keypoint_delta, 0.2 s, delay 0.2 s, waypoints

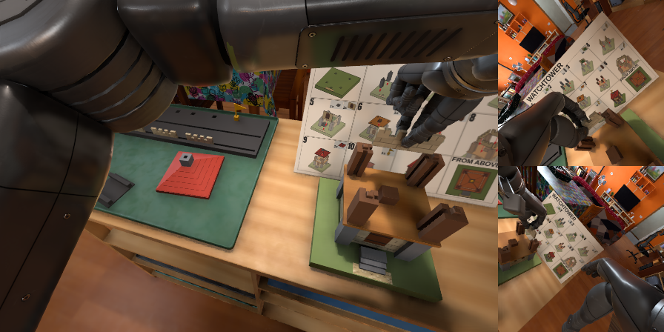R 468 113 101, 0 100 0, -5 0 100, 96, tips 15 -12 123, 21 106 124, 4 106 125, -13 107 122, -28 104 102. L 229 218 245, -6 100 6, -38 3 -92, 1, tips 14 -38 124, 23 -54 125, 5 -53 126, -10 -39 58, -22 -42 51. Base. Camera 420, -5 74 67, 100 6 0

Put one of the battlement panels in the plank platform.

R501500500498500500500501500t500500500 L502511498499500507495500499t500482493i499507497m500509495r500499500l501500501 B500500500
